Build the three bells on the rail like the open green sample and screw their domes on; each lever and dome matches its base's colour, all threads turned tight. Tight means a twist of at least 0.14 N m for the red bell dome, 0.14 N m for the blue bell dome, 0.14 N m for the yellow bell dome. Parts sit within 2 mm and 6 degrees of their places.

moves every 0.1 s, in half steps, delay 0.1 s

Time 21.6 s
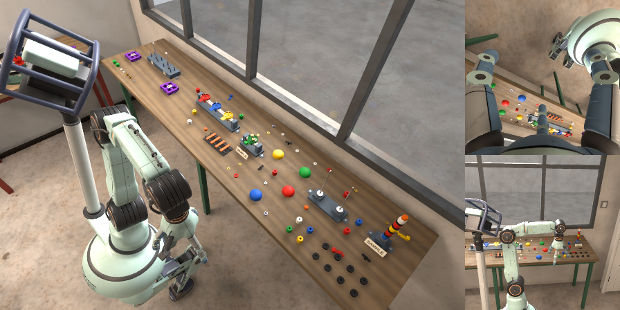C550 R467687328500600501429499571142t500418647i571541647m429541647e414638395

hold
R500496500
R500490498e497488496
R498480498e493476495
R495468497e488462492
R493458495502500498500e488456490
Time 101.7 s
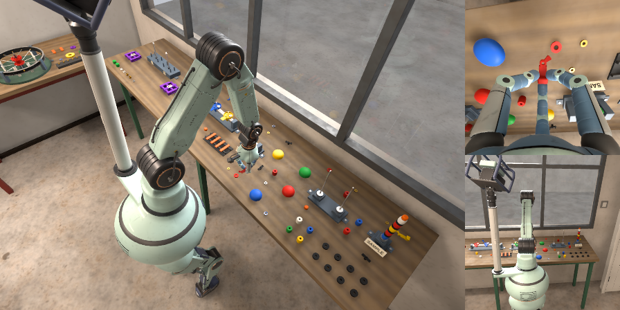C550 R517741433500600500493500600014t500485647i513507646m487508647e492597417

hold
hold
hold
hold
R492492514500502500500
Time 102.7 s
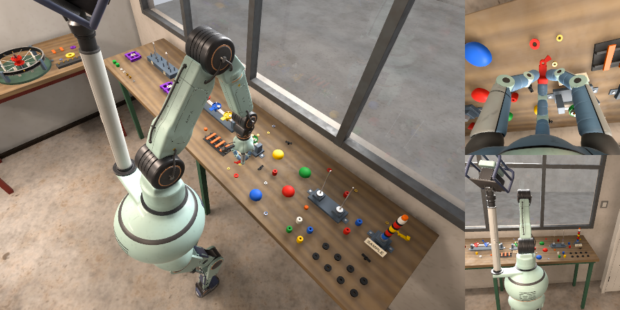C550 R512735443500600499506501600014t500485647i513507646m487508646e485593419

R445462606502590502500
R443474609502594502500
R444484611503594504500
R442488613503594504500
R442492613500594502500
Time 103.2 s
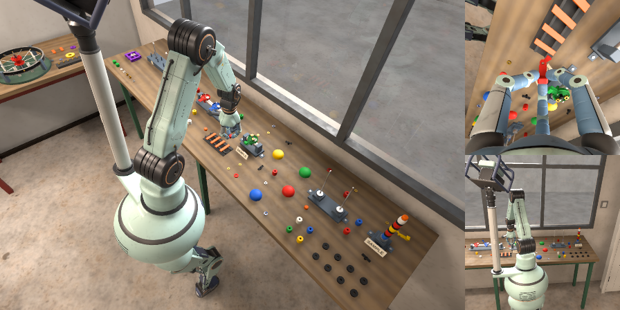C550 R498726471500600500576500565014t500485647i513507646m487507646e473592427

R442494611500596502500
R444496611502594502500
R444496613502594502500
R442496613502596502500t500508496i488495494m511494494
R442498611502596502500
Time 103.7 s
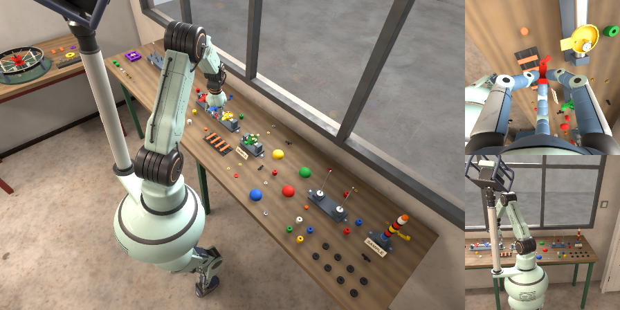C550 R481724505500600499597500474014t500485647i513507646m487507646e465603445

R444500611502594502500
R442502613502596502500
R442504611502592502500
R443506609502586502500
R450510599500564502500
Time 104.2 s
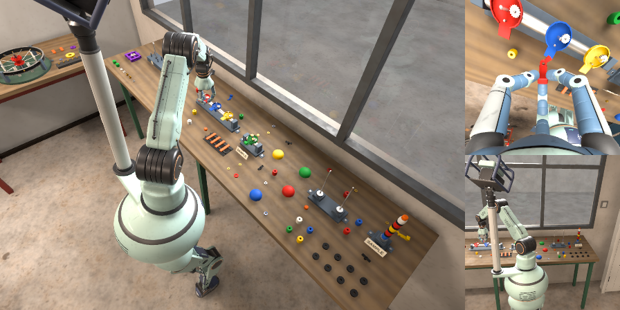C550 R467725532500600500550500413014t500485646i513508646m487508647e458617458

R459516583500540500500
R474522556502520500500
R487522529504508499500
R496514511
hold
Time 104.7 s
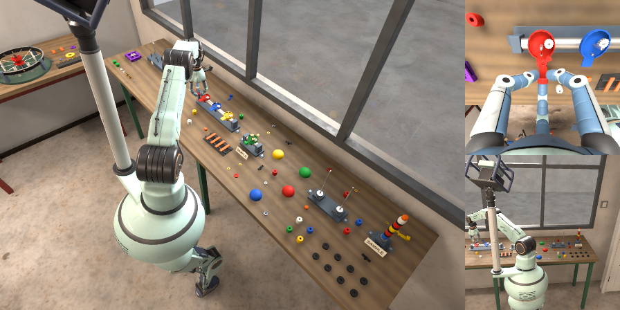C550 R457729551500600499517499401014t500486646i513508646m487508647e452636469

hold
hold
hold
hold
hold
R500512500500494500500
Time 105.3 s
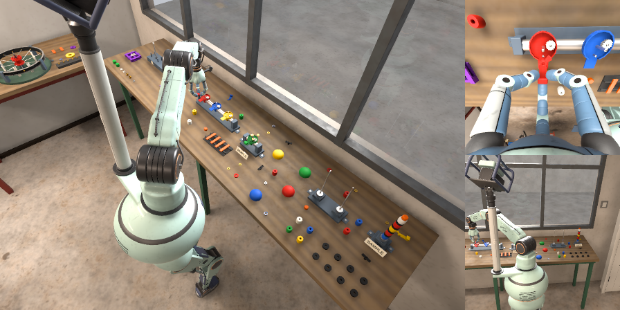C550 R457730551500600500516500401014t500486646i513508646m487508647e452636470

R500524500500490500500
R500526500
R500520502
R502518500i489493494
R502518500
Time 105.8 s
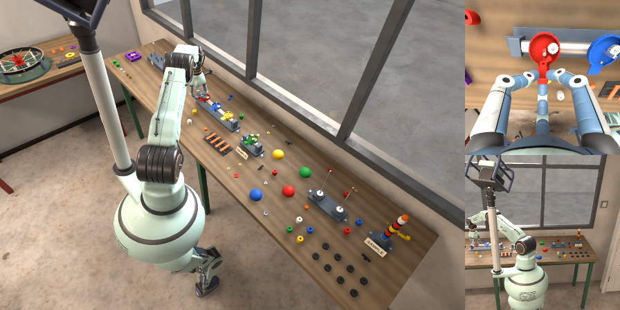C550 R457735551500600500521500402014t500486646i513508646m487508647e452639470

R500516500
R498514500
R500510500
hold
hold
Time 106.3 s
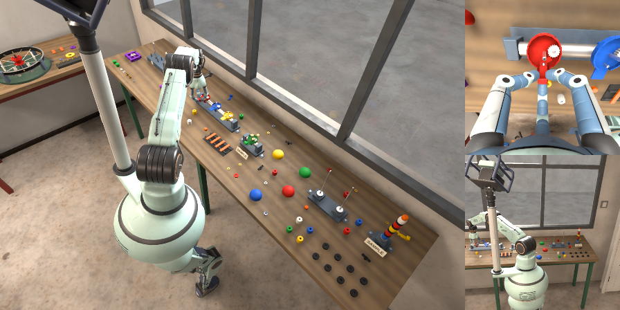C550 R457739551500600500521500402014t500486646i513507646m487508647e452641471

Rt500507497i489495494
Rt500505498i491497496m509495496
Rt500502500i497499499m503498499
Rt500499500i501501500m499501500
Rt500497500i503502500m498502500
Rt500495499i504502499m496503499
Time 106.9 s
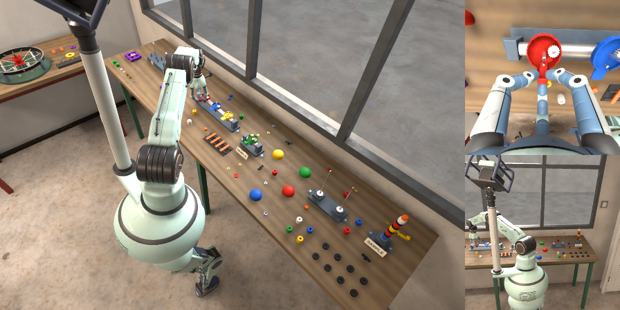C550 R457739551500600500521500402015t500485647i514507647m486508647e452641471

Ri503502500
hold
Rt500499500
R500498500i501501500m499500500
R500490500
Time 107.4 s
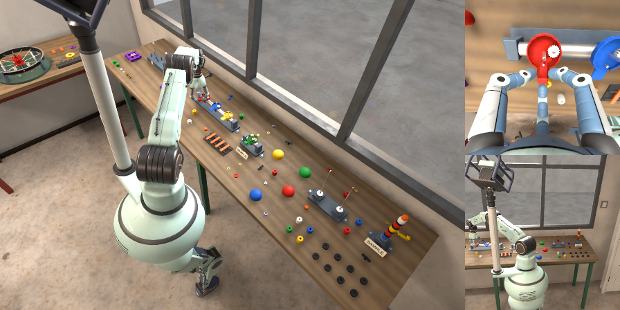C550 R457739551500600500521500402025t500480646i517509646m482511646e452641471

R500478500t500499500i501501500
R500460500
R500448500
R500450500
R500462500498500500500
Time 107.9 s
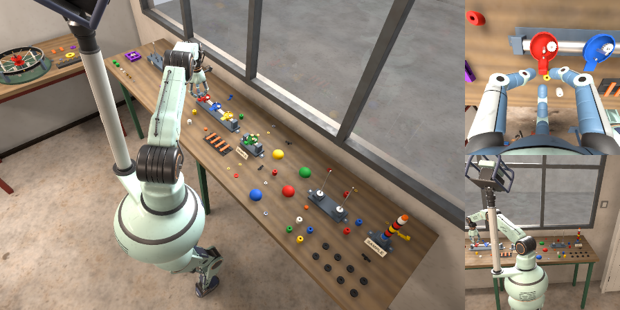C550 R457728551500600501521500402026t500479646i518510646m482511646e452635469

R500480500
hold
hold
hold
B500498500
B500492500
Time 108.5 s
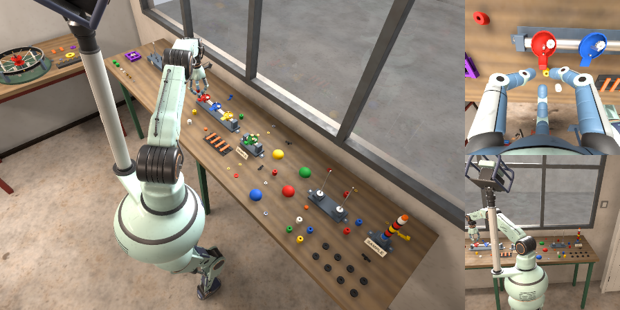C550 R457726551500600500521500402026t500479646i518510646m482511646e452635469

B499483500
B499476500
B499472500
B498471500
B498473500
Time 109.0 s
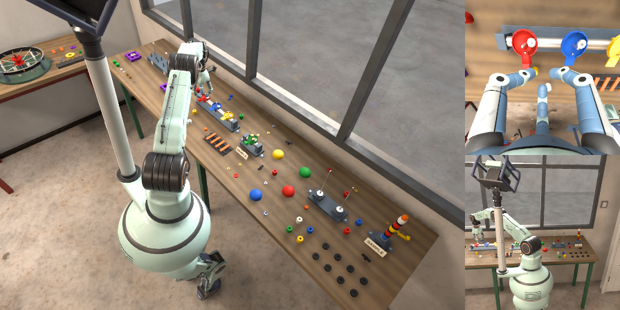C550 R465726541500600500521500402026t500479646i518510646m482511646e460635459

B499478500
R498500500 B500485500
hold
hold
hold
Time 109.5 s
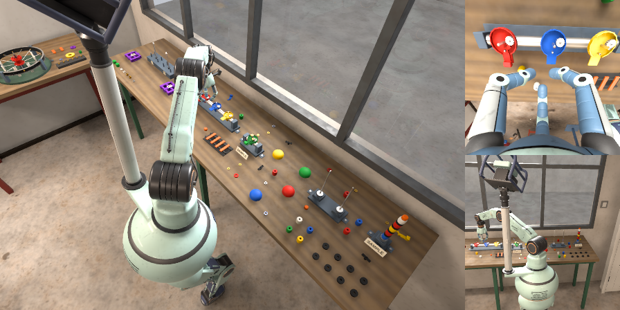C550 R470725535500600500521500402026t500479646i518510646m482511646e465635453

hold
hold
hold
hold
hold
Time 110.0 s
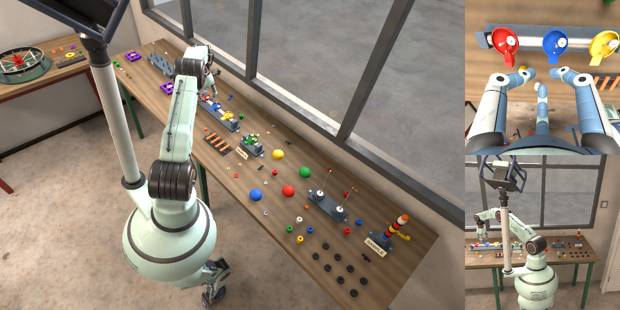C550 R469726536500600500521500402026t500479646i518510646m482511646e464635454

R510498488
R523494471
R541486447500498500500
R557482428500494500500
R571480413500490500500
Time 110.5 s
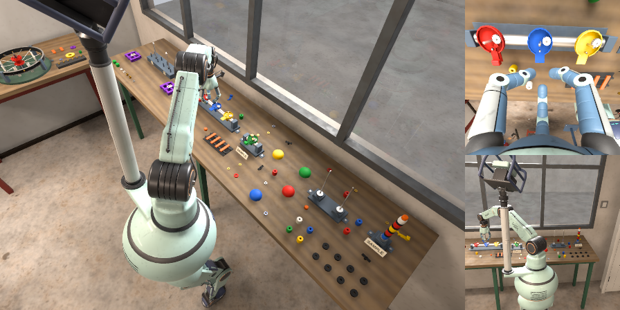C550 R476724528500600500522500402026t500479646i518510646m482511646e467627450

R577478404500484500500
R578478399498480498500
R578478399498476498500
R579478401498472500500
R581476401498470500500
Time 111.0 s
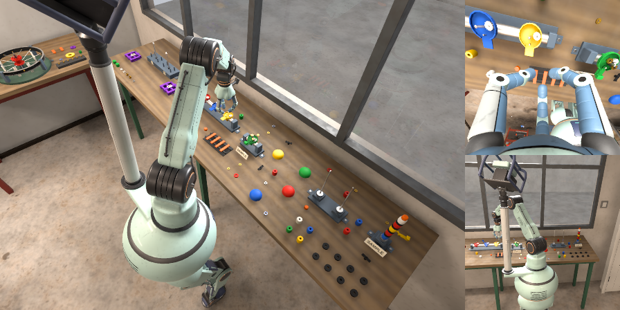C550 R496718502500600500539500408026t500479646i518510646m482511646e477607434

R580478399498470498500
R579478401498470498500
R579478401498468498500
R579478401498468498500
R579478401498470500500
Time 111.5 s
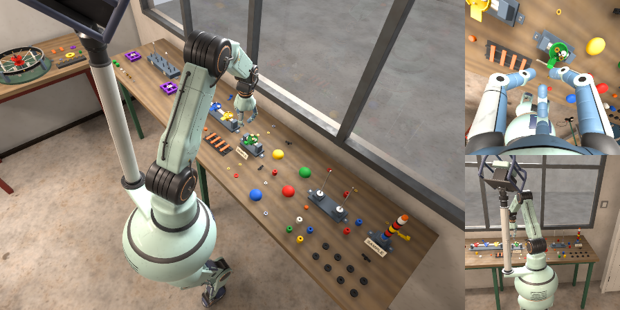C550 R520711472500600500566500425026t500479646i518510646m482511646e486593413

R579480401498470500500
R580482399498468498500
R580482399500468498500
R580482399498470498500
R580480399498470498500
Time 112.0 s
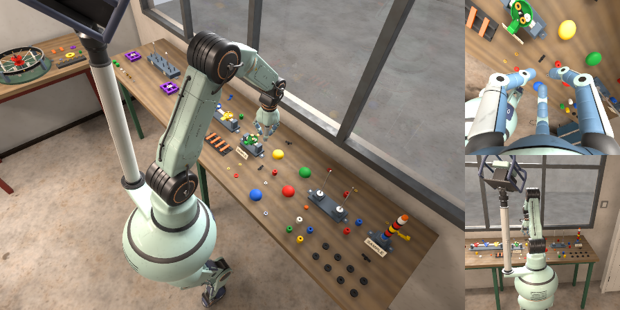C550 R541706445500600500584500446026t500479646i518510646m482511646e491588399

R580482399498468498500
R580482399498468498500
R581482401498468498500
R581482401498468498500
R581482401498470498500
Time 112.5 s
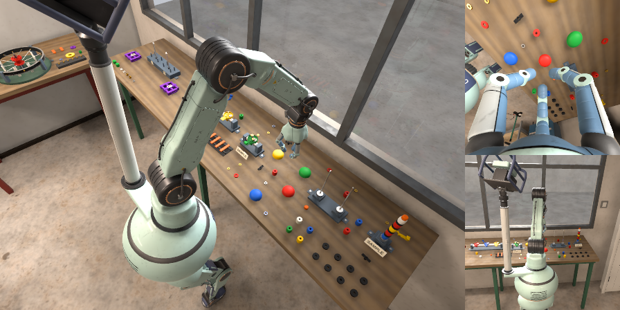C550 R563701417500600500596500473026t500479646i518510646m482511646e497588389

R579482401498470498500
R580486399498468498500
R580490399498468500500
R581496401498470500500
R581500401498470498500
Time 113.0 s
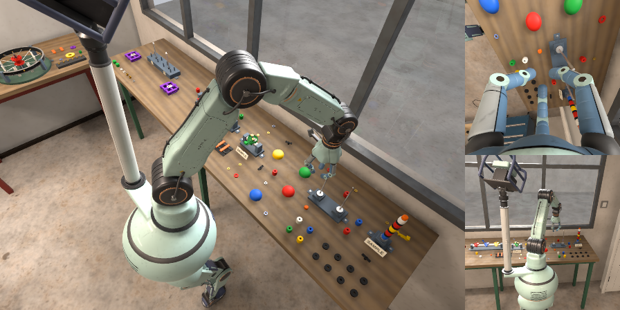C550 R584697390499600500600501502026t500479646i518510646m482511646e509593380

R580504399498470498500
R578504399500468498500
R580506399500468498500
R580508399498470498500
R580510399498470498500
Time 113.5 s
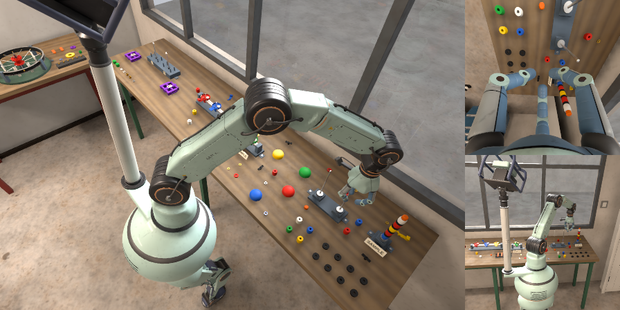C550 R604698365500600501596500528026t500479646i518510646m482511646e521602372

R579510401498470498500
R574514406500472498500
R566522418500474498500
R548544442498478498500
R530568464498482498500
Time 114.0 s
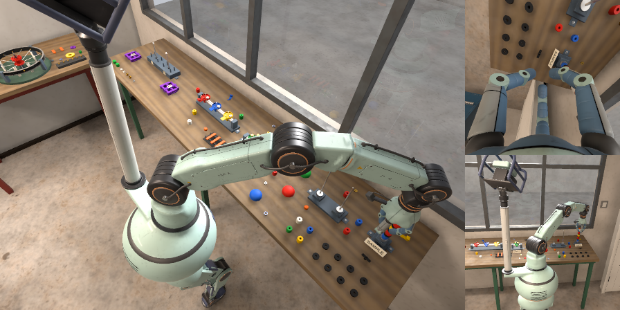C550 R624705340500600500585500553026t500479646i518510646m482511646e540628357

R515594485500484498500
R506614497500486498500
R502618502500488500500
R500602502
R500578500500498498500
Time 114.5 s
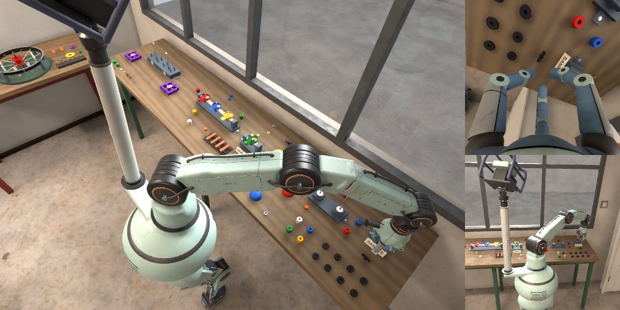C550 R626730338499600500578500562026t500479646i518510646m482511646e544640355

R500546500
R500522500
hold
hold
hold
hold
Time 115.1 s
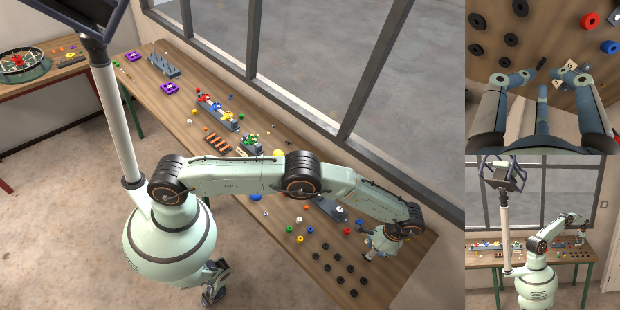C550 R626739338500600500578500563026t500479646i518510646m482511646e546645355

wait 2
R500512500500502500500
R500526500500504500500
R500546500500508500500
R500556498500510500500
R500550498
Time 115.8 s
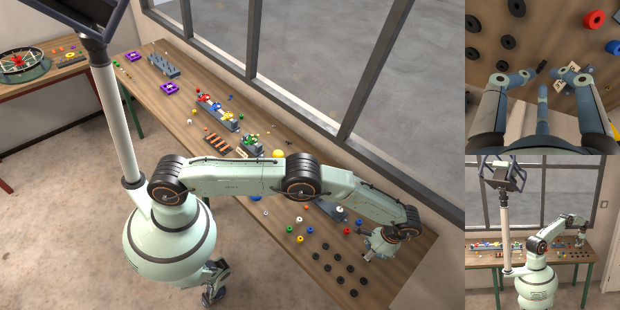C550 R626745338500600500580500560026t500479646i518510646m482511646e547649355

R500538500
R500526500
R500518500
R500510500
Rt500500501
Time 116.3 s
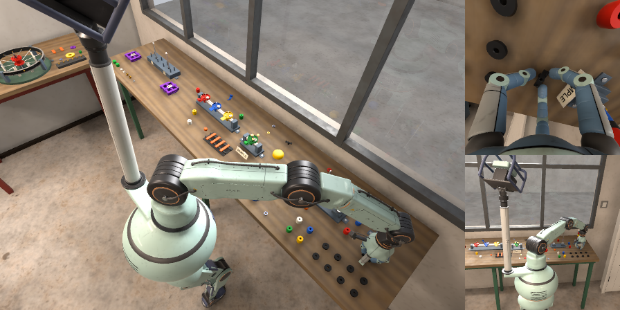C550 R626754337500600500581500558026t500479646i518510646m482511646e548655354

hold
hold
R500500500t500499501i501501501
R500492500
R500492500500500500500
hold
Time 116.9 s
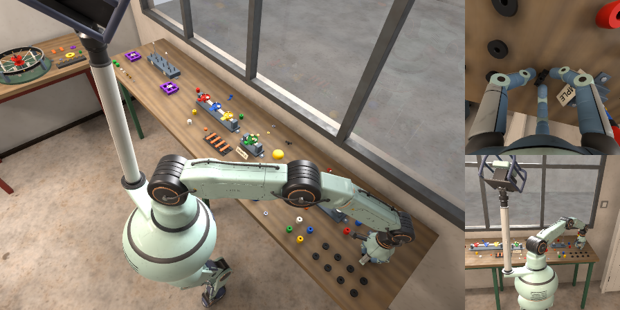C550 R626753337500600500581500558027t500479647i519511647m482511646e548654354

Ri499500500
hold
Rt500506500i495497500m504498501
hold
Rt500506499i495497499m504498500
Rt500506499i495497499m505497499
Rt500501499i495497499m505497499
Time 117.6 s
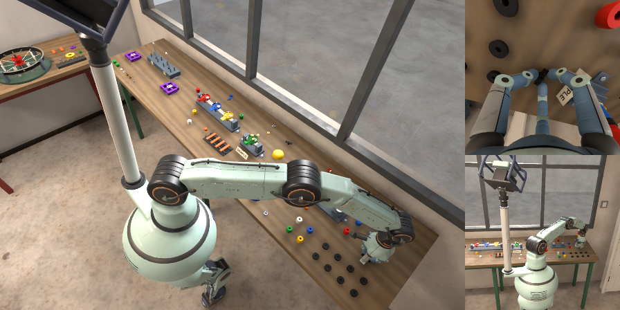C550 R626753337500600500581500558019t500484647i515509647m485509647e548654354

Ri500499500
Rt500503498i498497498m502498498
Rt500506498i498497498
R500498500i497497498
R500490500m500498500
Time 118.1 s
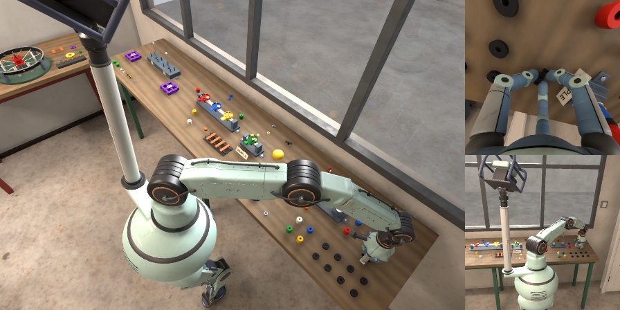C550 R626753337500600500581500558013t500484647i512508646m489508646e548654354

R500480500i498496499
R500458500
R500434500
R500408500
R500388500
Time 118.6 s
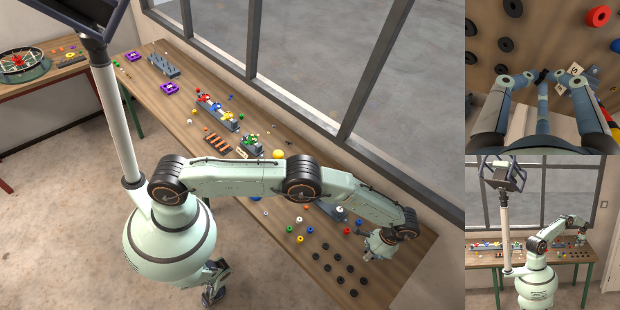C550 R626744337500600500581500558013t500485647i512508646m488508646e547648355

R500376500
R498374500
R500382500
R500400500
R500426502
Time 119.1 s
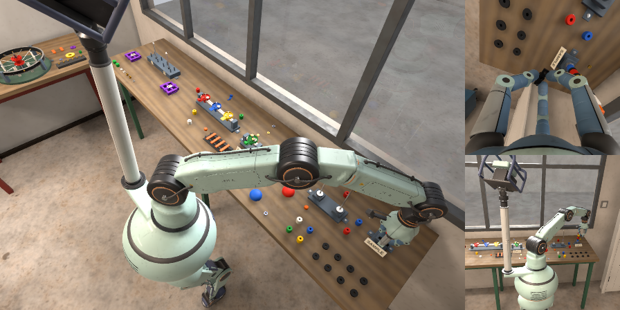C550 R626712337500600500581500558013t500485647i512508646m488508646e542633355

R500454500
R500478500
R500494500
hold
hold
B500502500
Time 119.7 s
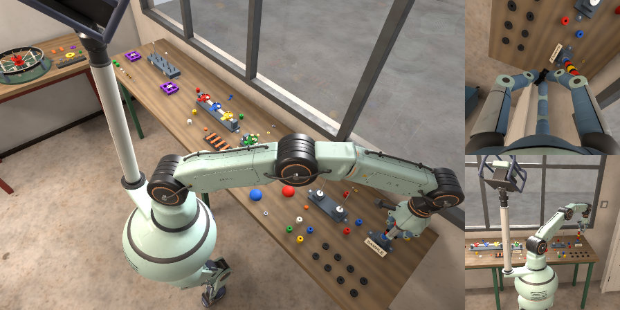C550 R626700337500600500581500558013t500485647i512508646m488508646e541630355

B500508500
B500516500
B500523500
B500528500
B500530500
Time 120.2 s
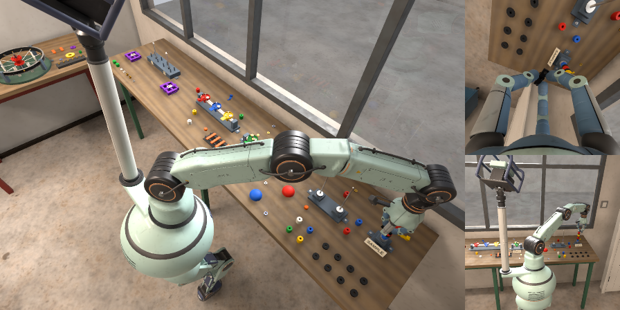C550 R622701342500600500581500558013t500485647i512508646m488508646e537630360

B499530500
B499528500
B500524500
B500518500
B500510500
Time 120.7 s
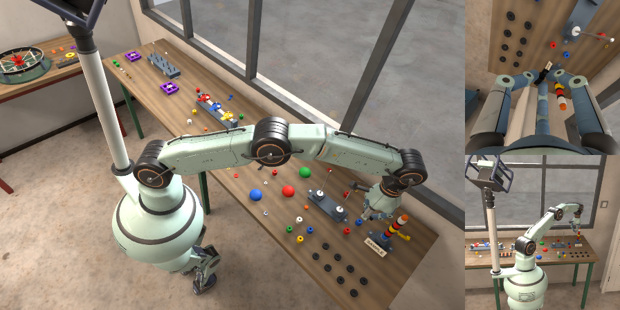C550 R611700354500600500581500558013t500485647i512508646m488508646e527630371

hold
hold
hold
hold
hold
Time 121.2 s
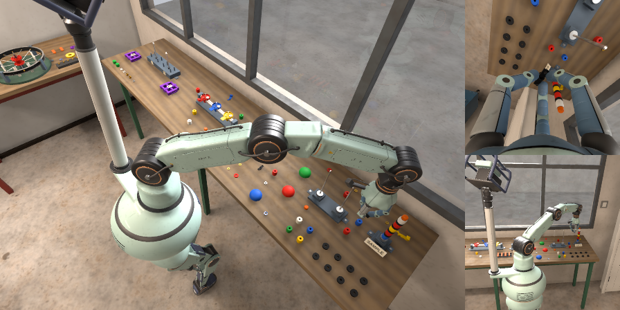C550 R610701355500600500581500558013t500485647i512508646m488508646e525630373

hold
hold
R490500512
R479498530
R462494554
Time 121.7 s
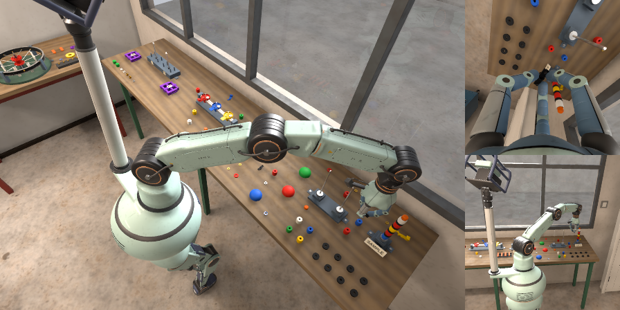C550 R609701356500600500581500558013t500485647i512508646m488508646e524629374

R447494575
R436494590
R431494599
R426492604
R426492604500498502500
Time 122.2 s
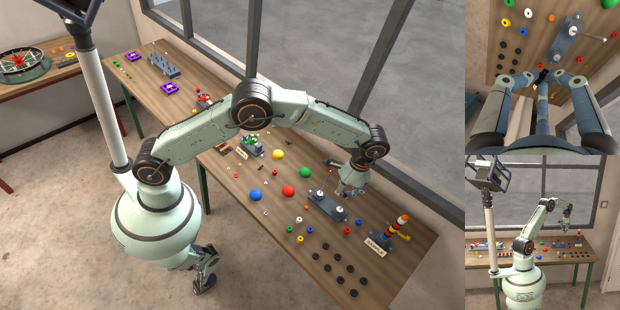C550 R595699377501600500581500558013t500485647i512508646m488508646e512609385

R426494604
R426498604
R426506604502498502500
R426512604
R426514604
